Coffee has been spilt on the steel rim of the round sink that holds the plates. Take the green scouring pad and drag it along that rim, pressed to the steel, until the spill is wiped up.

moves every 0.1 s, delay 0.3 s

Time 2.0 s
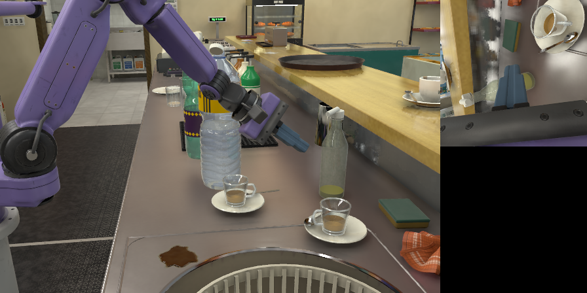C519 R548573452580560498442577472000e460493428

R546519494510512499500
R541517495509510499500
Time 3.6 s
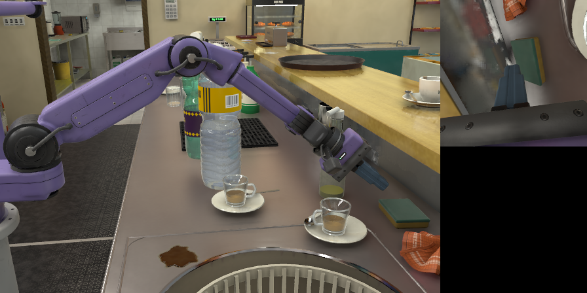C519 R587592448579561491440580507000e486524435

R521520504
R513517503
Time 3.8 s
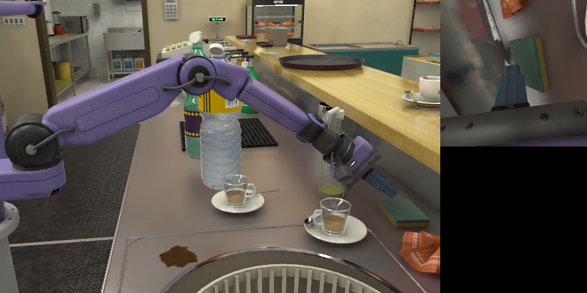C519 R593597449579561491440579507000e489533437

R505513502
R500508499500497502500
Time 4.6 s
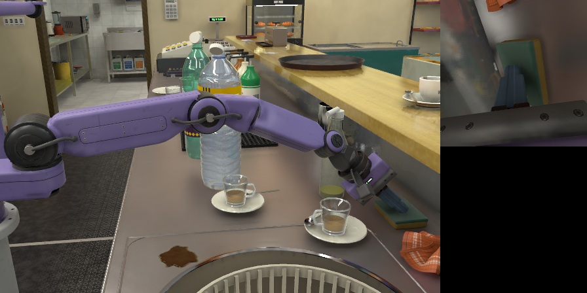C519 R596605450573569504431573496000e492544432

R490502494498482508500
R491501493498482506500
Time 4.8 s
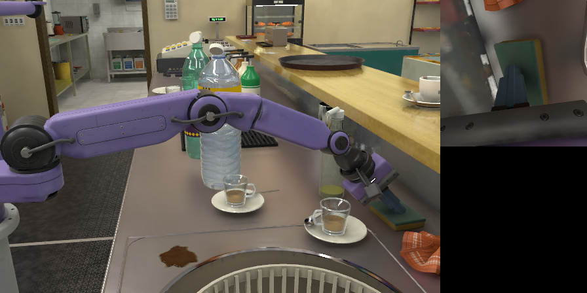C519 R593605449567573511428568487000e493543427

R491501492498482505500
R492501491498483504500
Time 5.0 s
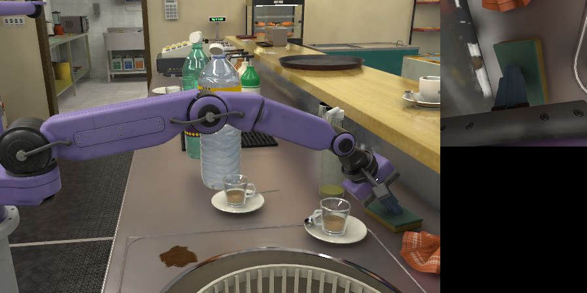C519 R591605447561577519426564477000e493544423

R494501492499486503500
R496498493499491502500
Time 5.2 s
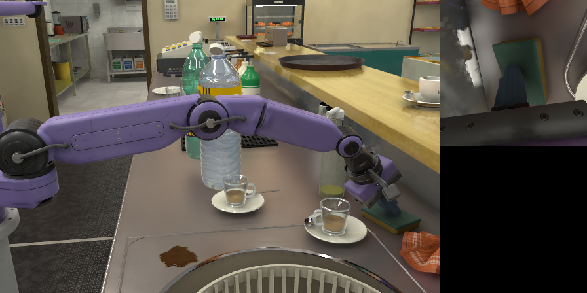C519 R589605446555580526428561466000e493545419

R498492497499496500500
R501489498495498497500
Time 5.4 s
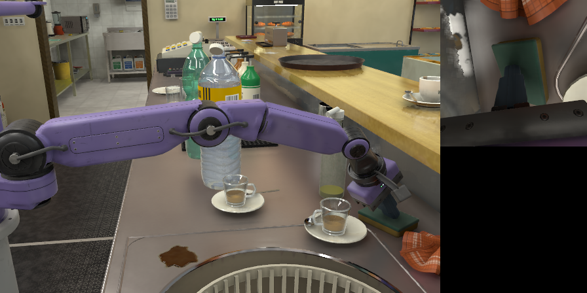C519 R588605444550581531431559458000e494547416

R503490497490498494500
R503492498486498492500
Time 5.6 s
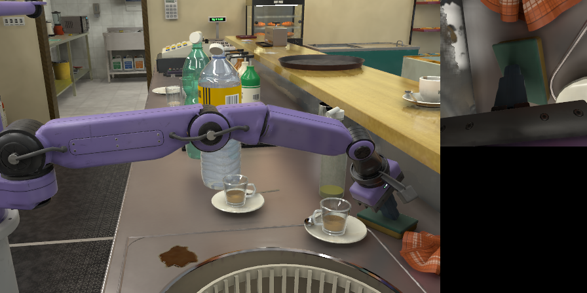C519 R587604443549581532432558455000e494547415

R503494497485498492500
R501496500485497493500
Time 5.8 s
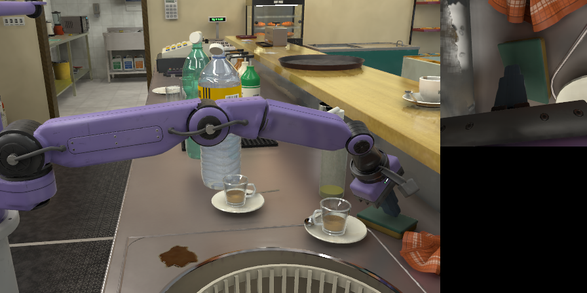C519 R588602443552581527436558450000e493543416

R501497499484498493500e495492511
R500498501483498494500
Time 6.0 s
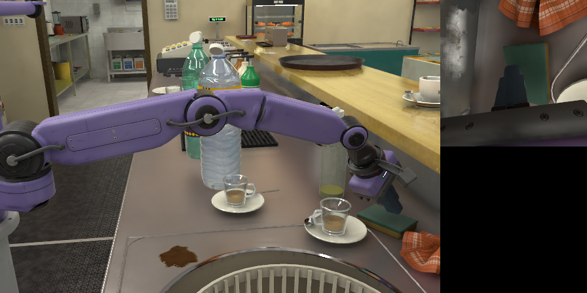C519 R589601442556581519440555442000e492540418

R500499500483498495500
R500499503483498496500
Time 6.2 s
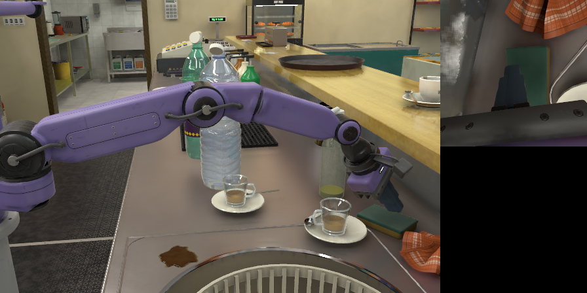C519 R589600442559580513443552437000e492538419

R499500502482499498540
R499500501482499499540
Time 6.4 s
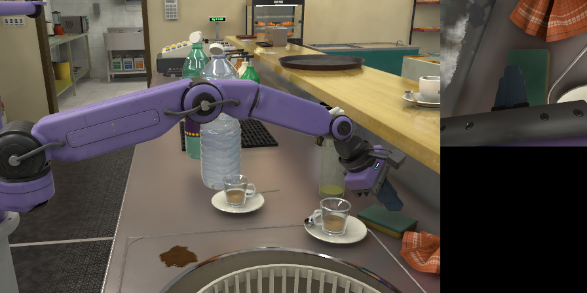C519 R589600442562578503446546429000e491537422

R499501500482499499540
R499502500483500500540
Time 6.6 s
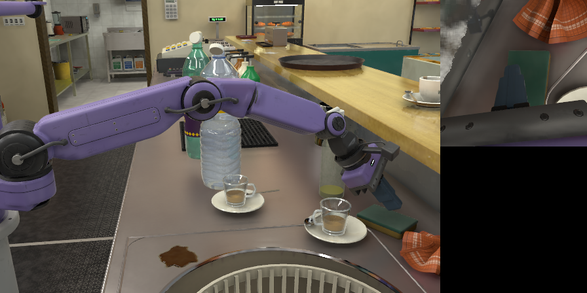C519 R589600443565576494449538423000e490537425

R498502500483500501540
R498503498483500502540
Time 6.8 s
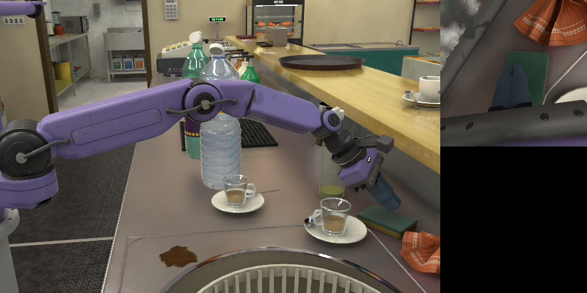C519 R588600443566573482450525417034e490540431

R498503499486500502522
R499502500491501501500
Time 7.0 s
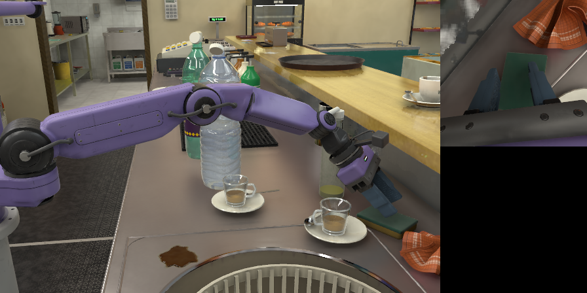C519 R588600443565571473449514415072e490543435

hold
R500500500499500500500
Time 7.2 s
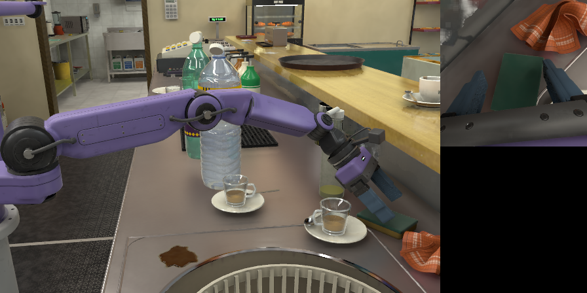C519 R588601442564569466449505414094e490545436

R500500499
hold
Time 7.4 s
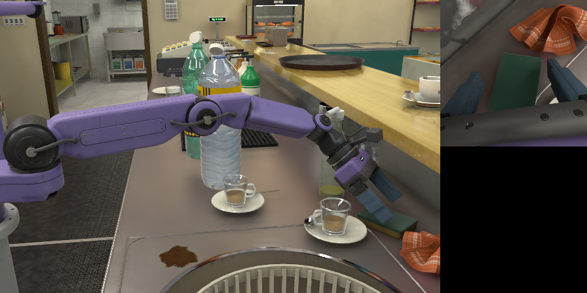C519 R587601442564567462449500414094e490549439

hold
R500502500500500499500
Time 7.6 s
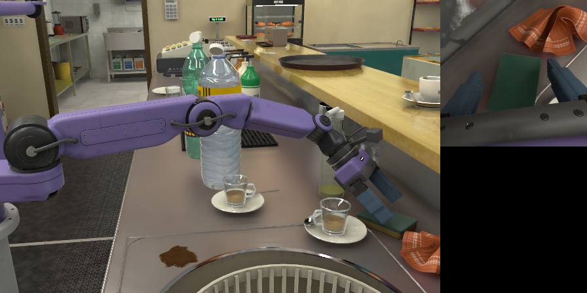C519 R587601442564567462449500414094e490548439

R501506500499501498500
R501509500
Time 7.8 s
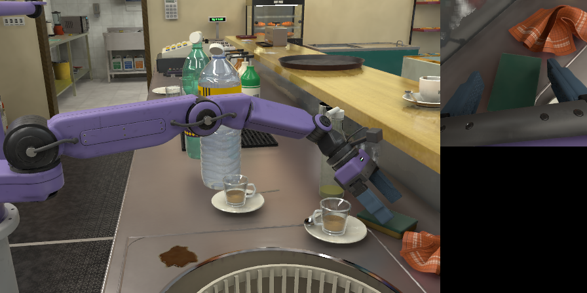C519 R587601442564567462449500414094e490548439

R500510500
R500510500
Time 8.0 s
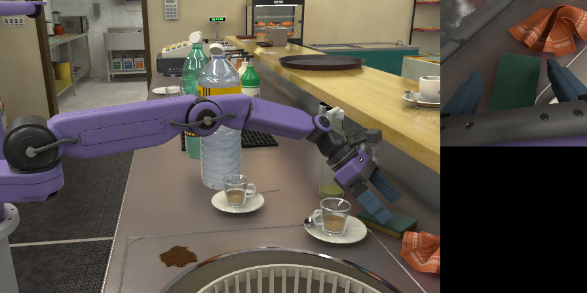C519 R588602442565566461448500414094e490550439

R500509500
R500507500
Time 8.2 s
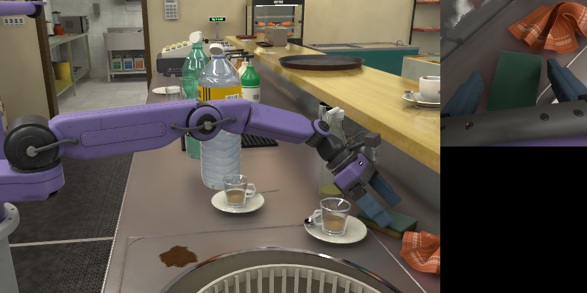C519 R588604442565566461448500414094e490551440

hold
hold
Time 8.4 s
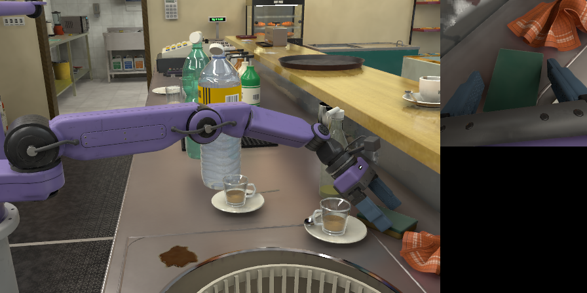C519 R588607442565566461448500414094e490553440

R500501500500500500463
hold
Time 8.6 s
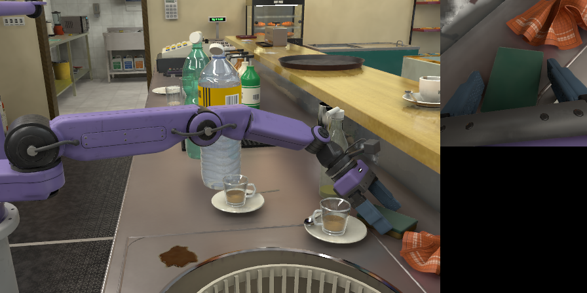C519 R588607442565566461448500414094e490554440

hold
hold
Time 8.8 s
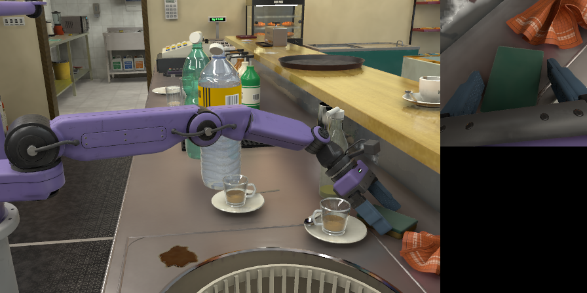C519 R588607442564566461448500414094e490554440

R500500500
R500496500
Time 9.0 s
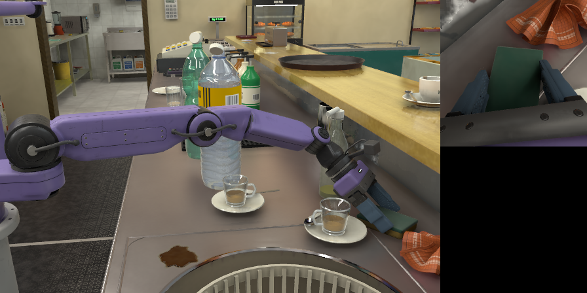C519 R588607442565566461448500414058e490554440

R500490500
R500483500
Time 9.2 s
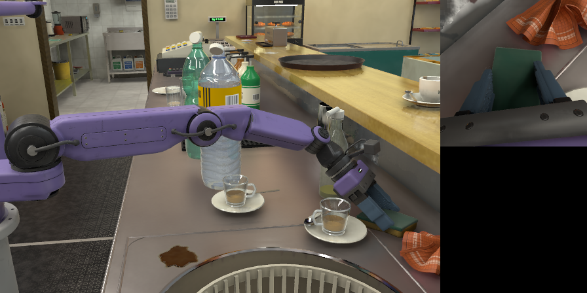C519 R588607442565566461448500414058e490554440

R499477500
R496471499500499500500e497475493
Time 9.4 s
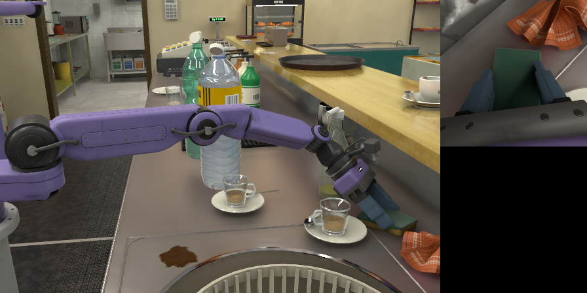C519 R588606442565566461448500414058e490553440

R493469499500498501500
R491470499501497501500
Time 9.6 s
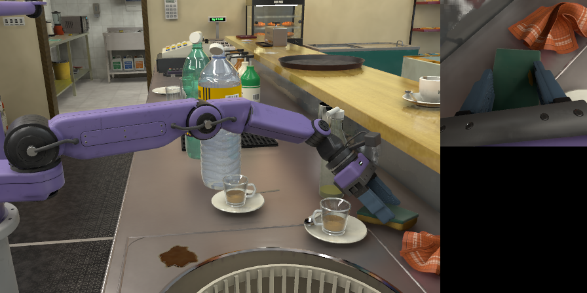C519 R588600442565566461448500414058e490548440

R489472500501497502500
R490478499501498502500
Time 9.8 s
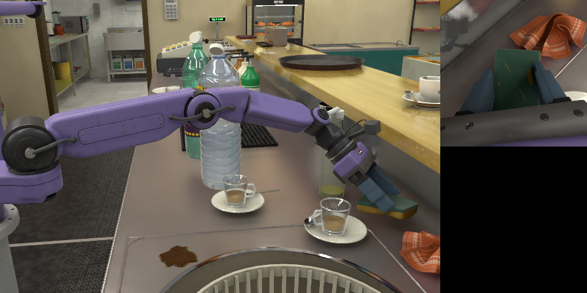C519 R586594442565566462449500414058e489541437

R493485500
R496492499500499500500
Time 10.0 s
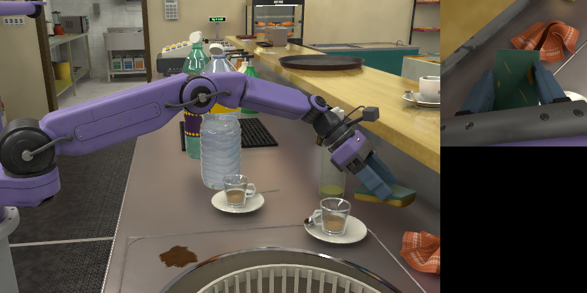C519 R584587442565567464452500412058e487534435

hold
hold
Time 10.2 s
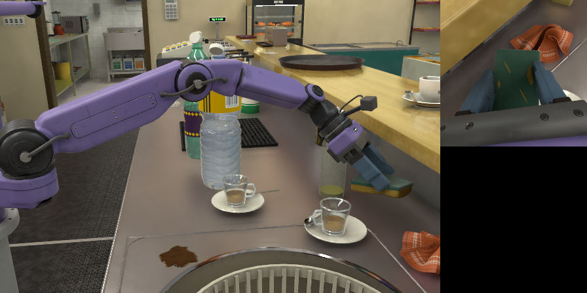C519 R582584442565568465452500412058e485530434

R499499499
R492499498501501502500
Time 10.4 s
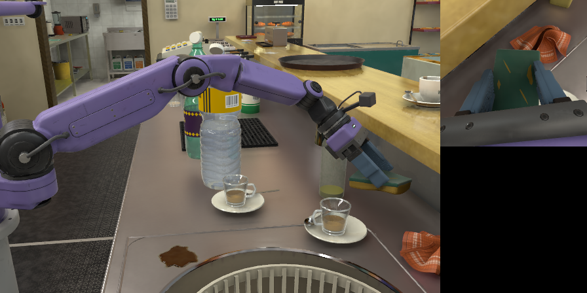C519 R582583442565568466453500412058e485529434

R484498498502501503500
R472497497503500505500
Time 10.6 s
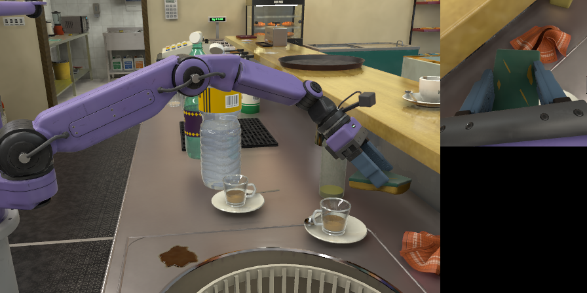C519 R581583442565568465453500412058e485528434

R461496494504501507500
R453495493505501508500
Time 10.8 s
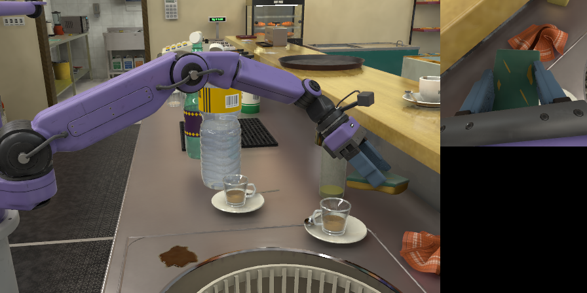C519 R578583441563570466452500412058e483525433

R449495494505501509500
R448495493505502509500
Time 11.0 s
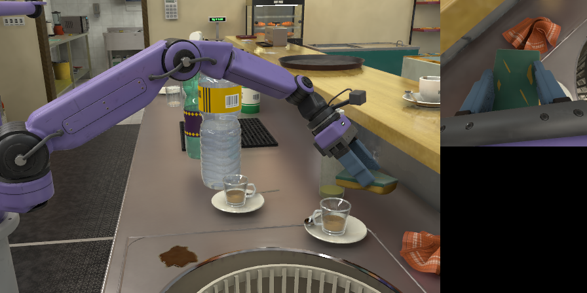C519 R570582440560574468452500412058e479517430

R447494493505502510500
R447494493505502510500e471474482
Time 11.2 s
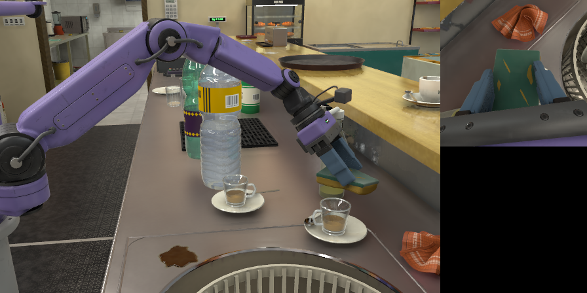C519 R559580438555578470452501412058e473509426

R447495494505502509500
R448498493505501509500
